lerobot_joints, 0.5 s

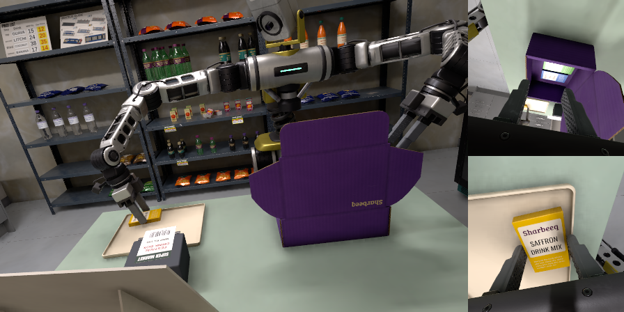R joints 88 77 -118 65 117 -71 -118, 368 -540 24, -5 26 -97, -99 -13 2, 55. L joints 101 50 -106 87 131 -67 -68, 484 169 191, -6 -59 -81, 100 -8 -1, 44. Torso joints 458. Base. Camera 1125 -210 457, -93 -3 -35, 2 99 -15
{"right_j1.pos": 88.1, "right_j2.pos": 76.8, "right_j3.pos": -117.6, "right_j4.pos": 64.8, "right_j5.pos": 117.4, "right_j6.pos": -71.0, "right_j7.pos": -117.9, "right_grip.pos": 50, "left_j1.pos": 100.6, "left_j2.pos": 50.3, "left_j3.pos": -106.0, "left_j4.pos": 86.9, "left_j5.pos": 131.1, "left_j6.pos": -67.1, "left_j7.pos": -68.4, "left_grip.pos": 40, "t1.pos": 458.2, "forward.pos": 0.0, "left.pos": 0.0, "turn_left.pos": 0.0}

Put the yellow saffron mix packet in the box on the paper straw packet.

{"right_j1.pos": 96.5, "right_j2.pos": 82.4, "right_j3.pos": -112.2, "right_j4.pos": 71.8, "right_j5.pos": 110.3, "right_j6.pos": -80.3, "right_j7.pos": -111.5, "right_grip.pos": 46, "left_j1.pos": 100.6, "left_j2.pos": 50.2, "left_j3.pos": -106.0, "left_j4.pos": 86.8, "left_j5.pos": 131.1, "left_j6.pos": -67.2, "left_j7.pos": -68.4, "left_grip.pos": 40, "t1.pos": 458.2, "forward.pos": 0.1, "left.pos": 0.0, "turn_left.pos": 0.0}
